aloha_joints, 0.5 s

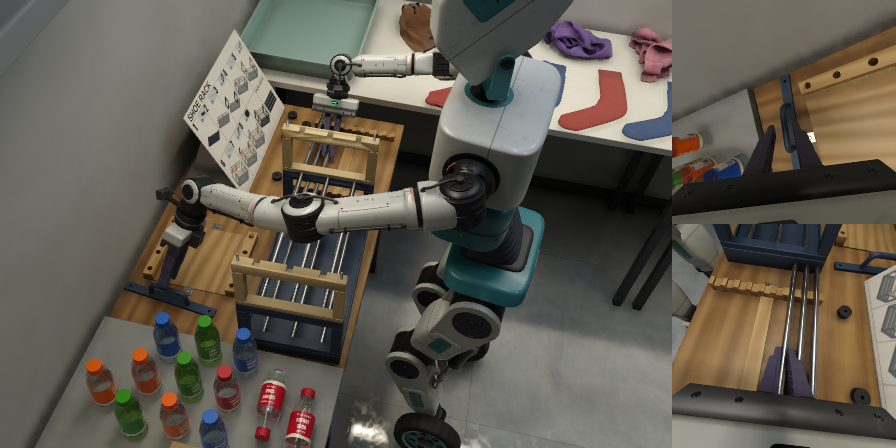R joints 44 39 -49 65 -92 80 -89, 502 -231 748, -8 52 -85, 99 15 0, 12. L joints 77 23 -98 38 -115 68 24, 672 389 798, 22 38 -90, 4 -92 -39, 32. Torso joints 366. Base. Camera -28 1222 2174, 21 -63 -75, -93 -37 4
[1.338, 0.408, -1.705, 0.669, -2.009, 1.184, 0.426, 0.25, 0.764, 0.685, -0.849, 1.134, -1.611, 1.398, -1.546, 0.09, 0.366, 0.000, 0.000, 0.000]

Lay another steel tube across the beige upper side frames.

[1.289, 0.374, -1.706, 0.571, -2.010, 1.119, 0.392, 0.25, 0.762, 0.687, -0.848, 1.137, -1.610, 1.396, -1.541, 0.00, 0.366, 0.000, 0.000, 0.000]
